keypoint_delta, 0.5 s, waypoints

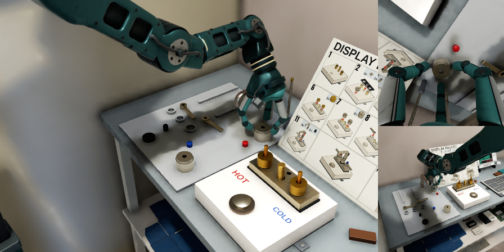R 169 645 877, 0 100 0, -63 0 78, 54, tips 0 -36 152, 31 18 152, -30 18 153. Base. Camera 693, -2 59 80, 100 4 0

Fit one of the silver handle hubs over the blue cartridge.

R500520499496501504502501497t500501500i499500500m501500500 B500500500
